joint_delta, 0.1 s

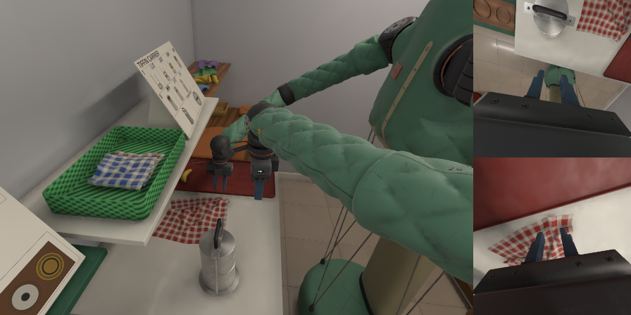R joints 50 31 -78 89 -120 73 -32, 744 -59 73, 0 14 -99, -100 3 0, 32. L joints 90 67 -104 131 81 -79 68, 568 300 373, -1 0 -100, 5 -100 0, 32. Torso joints 932. Base. Camera 574 843 827, 9 -84 -54, -99 -12 2

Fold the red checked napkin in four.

R502500497501498502493500 L496495499500496502506500 B500500500
